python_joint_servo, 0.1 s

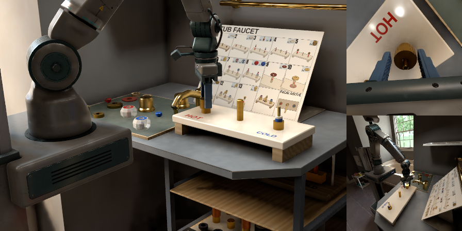R joints 29 37 28 111 -27 38 -124, 533 -52 94, 0 1 -100, 64 77 1, 45. Torso joints 567. Base. Camera -557 -961 496, 69 66 -30, 68 -73 -4
arm.servo_j([0.498, 0.649, 0.493, 1.936, -0.466, 0.671, -2.167])
arm.gripper.move(0.045)
torso.move(0.567)
base.move(0.000, 0.000, 0.000)

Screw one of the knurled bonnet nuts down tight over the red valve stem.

arm.servo_j([0.498, 0.649, 0.493, 1.936, -0.465, 0.671, -2.168])
arm.gripper.move(0.005)
